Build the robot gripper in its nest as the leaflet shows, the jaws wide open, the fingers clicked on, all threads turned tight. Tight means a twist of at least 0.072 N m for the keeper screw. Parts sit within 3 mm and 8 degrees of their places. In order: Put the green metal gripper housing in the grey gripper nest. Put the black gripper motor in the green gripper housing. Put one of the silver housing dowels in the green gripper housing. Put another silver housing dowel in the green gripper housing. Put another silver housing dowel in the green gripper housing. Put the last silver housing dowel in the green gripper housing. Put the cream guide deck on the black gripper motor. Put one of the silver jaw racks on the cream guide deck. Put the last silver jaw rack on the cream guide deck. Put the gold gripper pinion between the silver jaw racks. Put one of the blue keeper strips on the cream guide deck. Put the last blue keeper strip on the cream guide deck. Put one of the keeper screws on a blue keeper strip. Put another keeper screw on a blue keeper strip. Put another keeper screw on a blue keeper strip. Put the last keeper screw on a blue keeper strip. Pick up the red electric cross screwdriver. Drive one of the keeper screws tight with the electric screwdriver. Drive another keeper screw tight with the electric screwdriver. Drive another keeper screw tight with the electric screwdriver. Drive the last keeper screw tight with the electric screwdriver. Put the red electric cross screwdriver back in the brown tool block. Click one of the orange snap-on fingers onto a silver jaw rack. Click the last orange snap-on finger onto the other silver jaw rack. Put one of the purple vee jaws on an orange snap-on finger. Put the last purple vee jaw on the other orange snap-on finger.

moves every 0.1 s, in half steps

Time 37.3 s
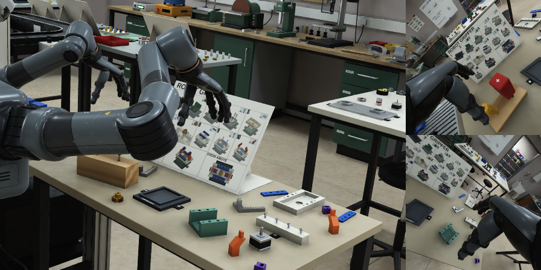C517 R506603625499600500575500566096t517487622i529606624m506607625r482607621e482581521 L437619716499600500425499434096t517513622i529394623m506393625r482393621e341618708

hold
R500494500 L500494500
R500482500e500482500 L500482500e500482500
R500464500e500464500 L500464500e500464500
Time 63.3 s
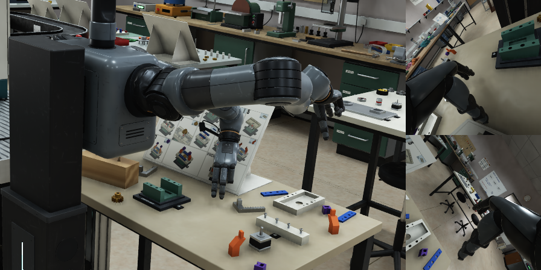C517 R598613671537591521534466588096t517487622i529606623m506607625r487541566e542561555 L525672686500600499506501600096t517511622i529396624m506395625r487459566e453592734

R496518489497490496500
hold
R500500500
hold
hold
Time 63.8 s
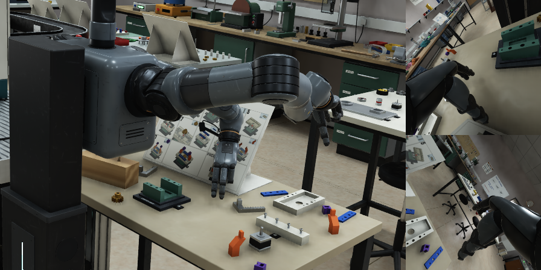C517 R598616669538590522527466590096t517487622i529606623m506607625r487541566e542560555 L525672686500600499506501600096t517511622i529396624m506395625r487459566e453592734

R500500500
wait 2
R497506496498498498500
R494518489495490497500
R488536478493480493500
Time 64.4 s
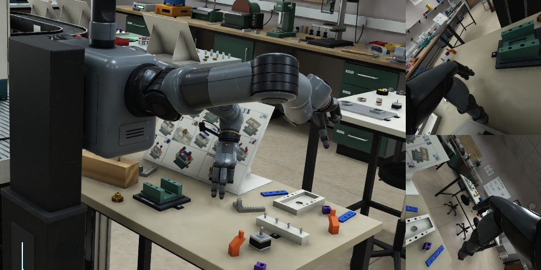C517 R597618668538590522524468591096t517487622i529606623m506607625r487541566e541560555 L525672686500600499506501600096t517511622i529396624m506395625r487459566e453592734

R479556463488472492500
R464574446485462495500
R446590428479454498500
R425600410474446505500
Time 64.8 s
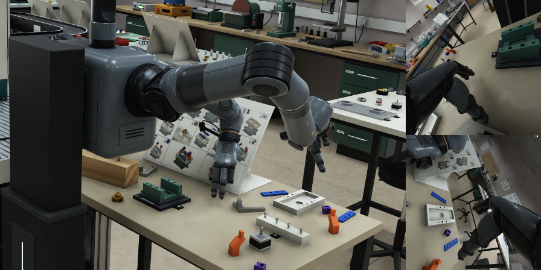C517 R588636655535591522492480598096t517487622i529606623m506607625r487541566e537555553 L525672686500600499506501600096t517511622i529396624m506395625r487459566e453592734

R407604389470442512500e478462500
R394598373467444518500e480466502
R390582366468448526500
R394564367471454530500
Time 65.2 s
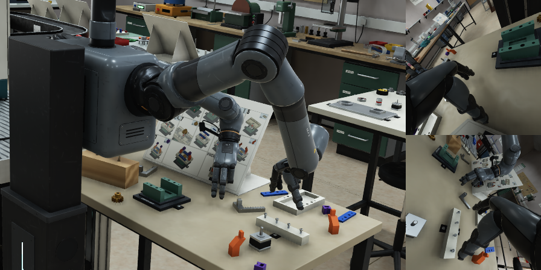C517 R565655628515598511456497590096t517487622i529606623m506607625r487541566e533548553 L525672686500600499506501600096t517511622i529396624m506395625r487459566e453592734

R407544383475462529500
R429526409478472524500 L500500500
R455512443485484517500
R481504475493492507500
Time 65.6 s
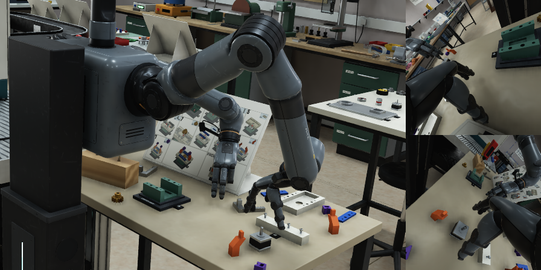C517 R551660611500600500441500581096t517487622i529606623m506607625r487541566e531543555 L525672686500600499506501600096t517511622i529396624m506395625r487459566e453592734

R495500495498498502500
hold
hold
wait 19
Rt500505501i500496501m500495500
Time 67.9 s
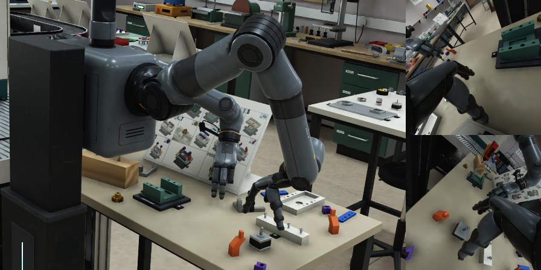C517 R551660611500600500441500580096t517487622i529606623m506607625r487541566e531543556 L525672686500600499506501600096t517511622i529396624m506395625r487459566e453592734

Rt500510502i499490501m500489500
Rt500513502i499489501m500488500
Rt500512501i499488500m500488500
Ri499488500m500488500
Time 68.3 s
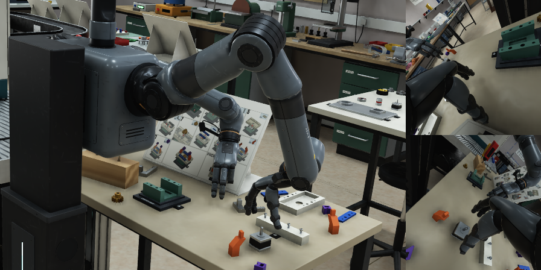C517 R551660611500600500441500580079t517498624i528594625m506595625r487541566e531543556 L525672686500600499506501600096t517511622i529396624m506395625r487459566e453592734

Ri499490500m500490500
Ri500495500m500495500
Rt500502498i500498500m500497500
Rt500501500m500499500
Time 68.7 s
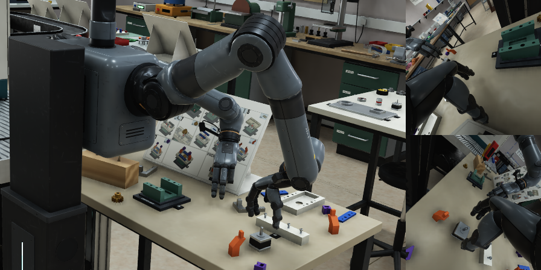C517 R551660611500600500441500580065t517503624i527585625m506586625r487541566e531543556 L525672686500600499506501600096t517511622i529396624m506395625r487459566e453592734

Rt500507501i500494500m500494500r500500499
Rt500501500i500499500m500499500r500499500
Rt500501499
Rt500500499i500503500r500500501
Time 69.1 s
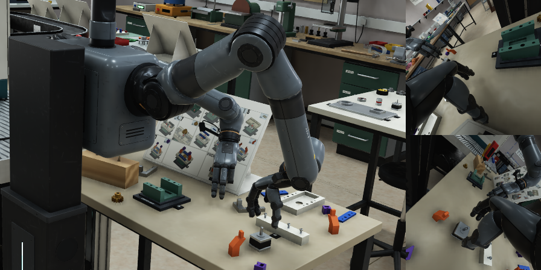C517 R551660611500600500441500580059t517507624i527582625m506583625r487540566e531543556 L525672686500600499506501600096t517511622i529396624m506395625r487459566e453592734

Rt500503500
Rt500511500i500495500m500495499r500501499
Rt500502500i500501500m500501500r500501500
R500506500500498500500i500501500m500501500r500499500
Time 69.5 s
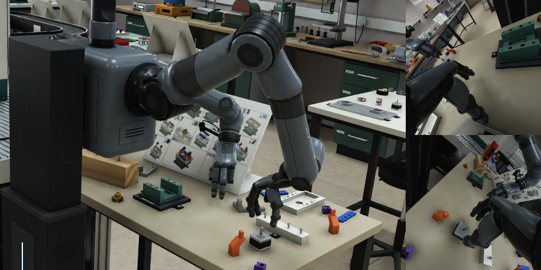C517 R551660611500600500441500580051t517513624i527581625m506581624r487541566e531543556 L525672686500600499506501600096t517511622i529396624m506395625r487459566e453592734

R498518502500496502500r500500501
R497532505
R499538504
R500540502
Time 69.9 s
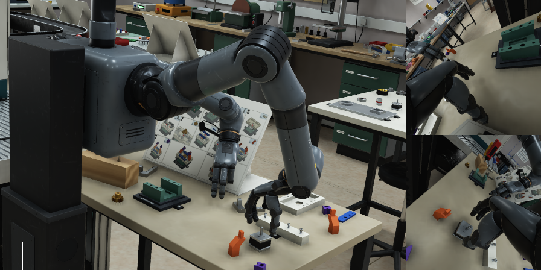C517 R551666611499600500439499579058t517510624i527584625m506584624r487541567e535549554 L525672686500600499506501600096t517511622i529396624m506395625r487459566e453592734

R498540500
R498534500
R498524500
R500514500
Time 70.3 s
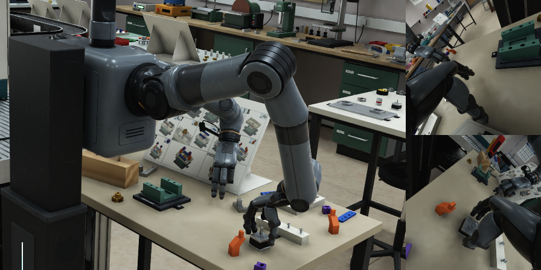C517 R551673611499600500439499579058t517510624i527584625m506584624r487541567e537556553 L525672686500600499506501600096t517511622i529396624m506395625r487459566e453592734

R500508500
R500504500
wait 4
Rt500502500i500499500m500499500
Rt500505500i500495500m500495500
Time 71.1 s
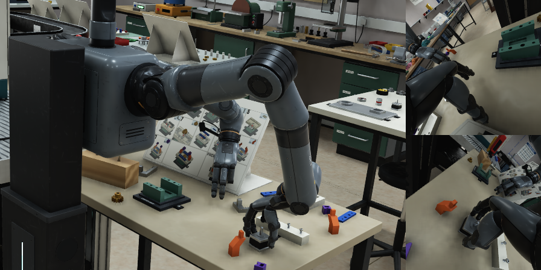C517 R551674611499600500439499579058t517510624i527584625m506584624r487541567e538557552 L525672686500600499506501600096t517511622i529396624m506395625r487459566e453592734

hold
Rt500505500i500495500m500495500
Rt500504500i500495500m500495500
Rt500504500i500495500m500495500
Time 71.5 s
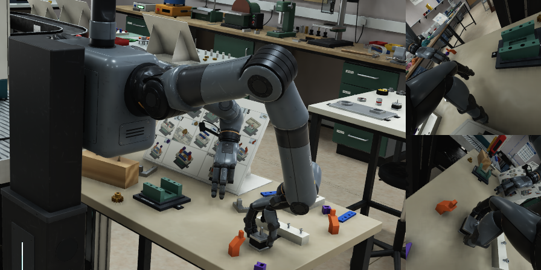C517 R551674611499600500439499579046t517515624i526578625m506578624r487541567e538557552 L525672686500600499506501600096t517511622i529396624m506395625r487459566e453592734

Rt500504500i500495500m500495500
Rt500504500i499495500m500495500
Rt500504500i499494500m500501500
Rt500506499i500497499m500497499r500500499
Rt501516497i499493498m500493498r500500497
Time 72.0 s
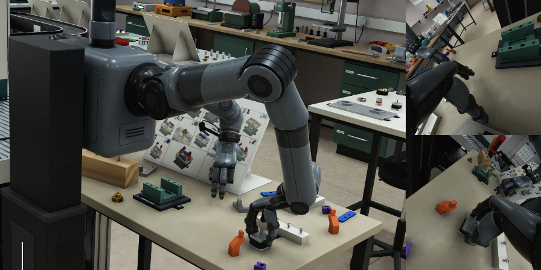C517 R551674611499600500439499579039t517518624i526573625m506574625r487541567e538557552 L525672686500600499506501600096t517511622i529396624m506395625r487459566e453592734

Rt502526493i499488497m500488496
Ri499487497r500500497
R498496500t502526493i499486497m500487496r500500497
R498492500i499485497r500500497
